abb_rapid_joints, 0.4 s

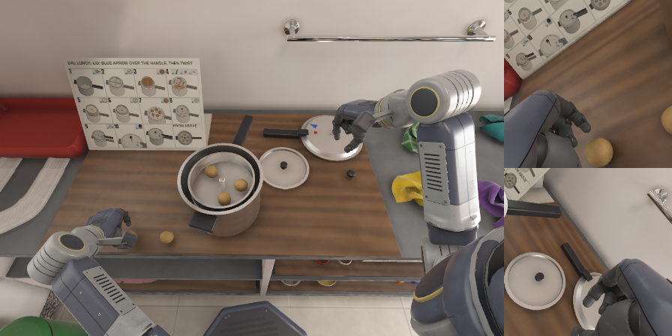R joints 60 43 -46 114 47 -100 -1, 457 -283 255, 0 0 -100, 97 26 0, 14, tips 15 26 125, 15 67 125, 7 44 74, -10 40 66, -21 39 60. L joints 88 -18 -49 112 12 -71 -44, 393 291 48, 2 0 -100, -100 -2 -2, 29, tips 15 -16 125, 15 -77 126, 6 -43 74, -10 -40 66, -21 -39 60. Torso joints 642. Base. Head -9 54. Camera 105 -12 693, 57 -9 -82, -15 -99 0
T_ROB_R: MoveAbsJ [60.4,43.3,-45.9,113.8,47.0,-99.9,-0.6], vmax, fine, tool0;
T_ROB_R: g_MoveTo 14.3;
T_ROB_R: Set_thumb [14.8,26.2,124.9];
T_ROB_R: Set_index [15.2,67.3,125.5];
T_ROB_R: Set_middle [6.6,43.7,73.8];
T_ROB_R: Set_ring [-9.9,40.3,66.1];
T_ROB_R: Set_little [-21.1,38.7,59.6];
T_ROB_L: MoveAbsJ [87.9,-18.4,-49.2,112.4,12.0,-71.3,-43.8], vmax, fine, tool0;
T_ROB_L: g_MoveTo 29.2;
T_ROB_L: Set_thumb [14.6,-16.2,124.8];
T_ROB_L: Set_index [15.2,-77.3,125.6];
T_ROB_L: Set_middle [6.4,-43.5,74.1];
T_ROB_L: Set_ring [-9.7,-40.0,66.0];
T_ROB_L: Set_little [-21.4,-39.0,59.5];
Set_torso [642.2];
Set_base [0.0,0.0,0.0];
Set_head [-8.5,54.5];

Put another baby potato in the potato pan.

T_ROB_R: g_MoveTo 14.4;
T_ROB_R: Set_thumb [14.6,26.2,124.9];
T_ROB_R: Set_index [15.2,66.7,124.7];
T_ROB_R: Set_middle [6.5,43.8,74.0];
T_ROB_R: Set_ring [-9.9,40.4,66.3];
T_ROB_R: Set_little [-20.8,38.7,59.7];
T_ROB_L: MoveAbsJ [87.2,-19.4,-47.7,110.4,12.0,-68.6,-45.6], vmax, fine, tool0;
T_ROB_L: g_MoveTo 29.4;
T_ROB_L: Set_thumb [14.7,-16.0,124.8];
T_ROB_L: Set_index [15.2,-77.4,125.6];
T_ROB_L: Set_middle [6.4,-43.6,73.6];
T_ROB_L: Set_ring [-9.8,-40.1,65.5];
T_ROB_L: Set_little [-20.6,-38.9,59.2];
Set_head [-8.3,54.5];
